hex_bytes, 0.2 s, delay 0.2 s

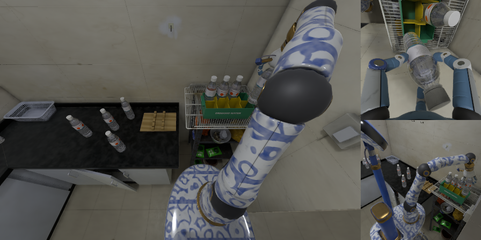R 411 320 508, 15 94 30, 42 -34 84, 57, tips 0 -37 146, 33 18 146, -30 18 146. Base. Head 0 52. Camera 850, 0 78 62, 100 0 0

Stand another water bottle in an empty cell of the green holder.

8CE95487F800800800B45800800800800800800800800800800800800800800
